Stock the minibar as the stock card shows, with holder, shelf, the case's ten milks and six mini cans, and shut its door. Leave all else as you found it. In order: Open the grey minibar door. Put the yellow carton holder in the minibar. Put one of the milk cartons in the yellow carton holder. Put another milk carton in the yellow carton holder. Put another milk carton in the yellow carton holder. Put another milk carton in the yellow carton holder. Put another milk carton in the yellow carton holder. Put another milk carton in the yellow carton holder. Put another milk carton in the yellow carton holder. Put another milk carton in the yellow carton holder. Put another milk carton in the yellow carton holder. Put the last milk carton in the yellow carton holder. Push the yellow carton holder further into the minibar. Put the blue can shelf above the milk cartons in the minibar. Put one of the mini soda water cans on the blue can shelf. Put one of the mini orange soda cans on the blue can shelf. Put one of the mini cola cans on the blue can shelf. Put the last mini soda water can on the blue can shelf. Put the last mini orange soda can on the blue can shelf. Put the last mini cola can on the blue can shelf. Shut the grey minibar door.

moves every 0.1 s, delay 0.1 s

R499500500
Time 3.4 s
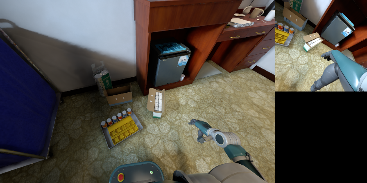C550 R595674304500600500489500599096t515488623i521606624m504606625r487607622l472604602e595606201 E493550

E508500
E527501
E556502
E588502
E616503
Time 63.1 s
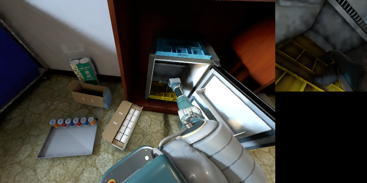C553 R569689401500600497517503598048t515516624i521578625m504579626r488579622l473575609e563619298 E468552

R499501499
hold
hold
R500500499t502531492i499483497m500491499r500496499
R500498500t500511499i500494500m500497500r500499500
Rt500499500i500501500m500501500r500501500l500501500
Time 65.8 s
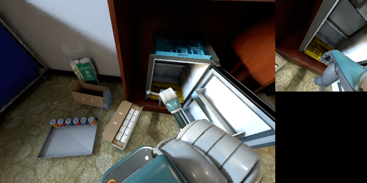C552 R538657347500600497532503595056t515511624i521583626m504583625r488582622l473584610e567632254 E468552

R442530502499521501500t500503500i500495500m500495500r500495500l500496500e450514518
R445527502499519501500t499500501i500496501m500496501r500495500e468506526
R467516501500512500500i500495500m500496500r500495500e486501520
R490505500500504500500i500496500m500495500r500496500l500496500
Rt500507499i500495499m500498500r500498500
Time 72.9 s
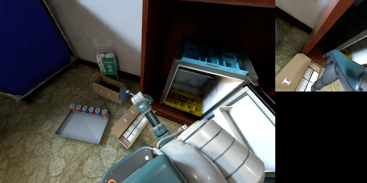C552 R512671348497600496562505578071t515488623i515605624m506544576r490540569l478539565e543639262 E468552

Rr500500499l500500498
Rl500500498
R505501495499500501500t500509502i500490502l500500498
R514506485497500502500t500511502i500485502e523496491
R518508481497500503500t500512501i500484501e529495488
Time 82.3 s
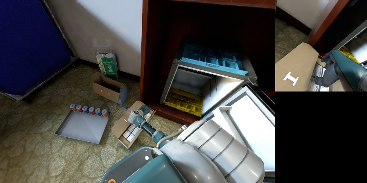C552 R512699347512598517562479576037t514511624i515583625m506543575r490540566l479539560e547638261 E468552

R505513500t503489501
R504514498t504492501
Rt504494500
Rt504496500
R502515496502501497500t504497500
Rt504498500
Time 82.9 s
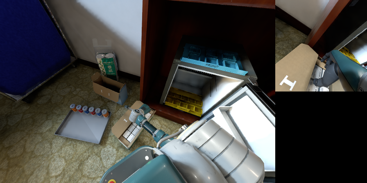C552 R513699349512598517562480576043t514506624i515583625m506543575r490540566l479539560e547638262 E468552

R503514497501501497500
R503512498498501499500t505499501
R504509499496500501500t503500501i500499500
R504505500494500503500t501503501i500497500m500500499e505498505
R503503500495500503500t500510500i501490500m500500498r500501498l500500498e505498505
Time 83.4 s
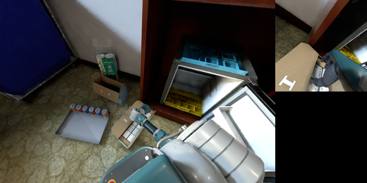C552 R513699348508599512562485577042t515507625i515583625m506543575r490540566l479539560e548638262 E468552

R500502499t500518498i502483498m500500497r500500497l501500497
R498502496503501498500t500524497i502480497m500500497
R497503495504501496500t499497500i499509500m500500501r500500502l500500501
R497503495504500496500t498487501r500500502
R496504495504500496500t498480501
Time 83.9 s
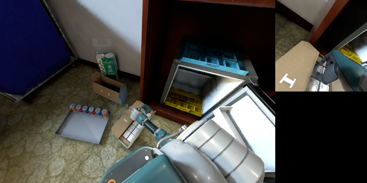C552 R513700346507599509563488577013t516526623i517566624m506543572r490540564l479539557e548638262 E468552

R496507493504500496500t499482500m500500501
R496509492504500496500t500483500
R497510492503500497500t500483500i500499500
R500510495502500497500t500481501i500501500
R503511499t501480501
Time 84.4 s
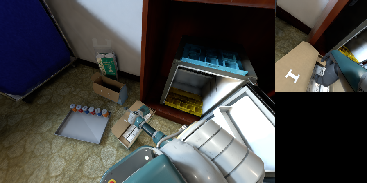C552 R511700346512598517562479575031t514517623i515583625m506543574r490540566l479539559e547638260 E468552

R504512501t501480501i500501500
R505512501t501480500
R506513501t502482500
R506514501
R504514499501500497500t503486499
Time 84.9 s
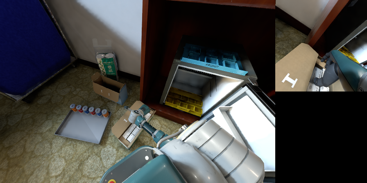C552 R512699348512598517562479575041t513507624i515583625m506543574r490540566l479539559e547638262 E468552

Rt503489499
Rt504492500
Rt504495500
Rt504497500
Rt504499500
Rt503497500i500497500
R501507498t502505501
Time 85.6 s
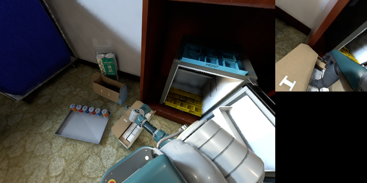C552 R513699349512598517562480576045t514503624i515583625m506543574r490540566l479539559e548638262 E468552

R501500499t501506501
R500498501t501506500
Rt500503500
R500498500t500503500
Rt500501500i500497500
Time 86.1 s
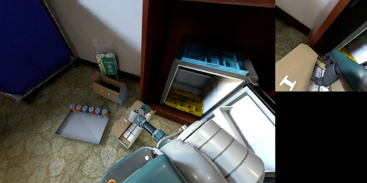C552 R513698348514597517562478576037t515510624i515581625m506543574r490540566l479539559e547638261 E468552

R500499500t501508499i501491499m500500499r500500499l500500499
Rt501500500i500499500m500500501r500500501l500500501
R500495500t500501500i500503500
R500489499500500501500t500501501i500502501m500500501
R501490498494500505500t500503500i500497500l501500500
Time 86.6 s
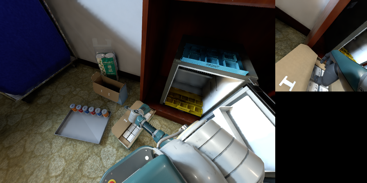C552 R513697348515597518561477575032t516513624i515578625m506543575r490540566l478539560e547638261 E468552

R501495497487500510500t500509499i501489499m500500497r500500498l501500498e508498504
R501497497483500513500t500504500i500497500m500500499r499500500l500500499e508498507
R501497497483500513500i500499500
R501497498489500509500t500508499i500493499m500500499r500500499l500500499
R500498499t499500500i499500500m500500501r501500500l500500501
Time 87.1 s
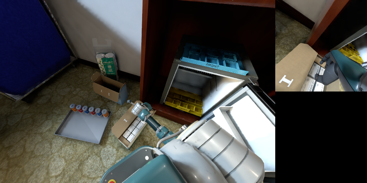C552 R513694346497600496563505577024t515519624i516573625m506543573r490540566l479539559e551637263 E468552

Rt500508499i500492499m500500499r500500499l501500500
Rt500497501i500504501m500500502r500500501l500500501
R500501499
R500508499
R501515499
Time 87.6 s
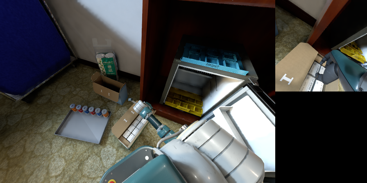C552 R513694345494600492563510577019t515522625i515571625m506543574r490540566l478539559e551637263 E468552

R500515499
R500512500
R500507500
hold
R501503501500500500500i500502500
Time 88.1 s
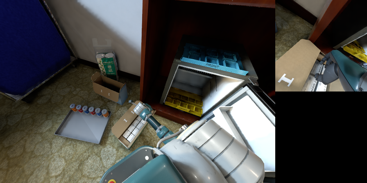C552 R513700346494600493563509577021t515521625i515571625m506543575r490540566l478539560e550637263 E468552

R501502503i500503500
R501502503500500499500i499504501
R501502501501500499500i499505501
R500504498506500495500i499505501
R498506497511500491500
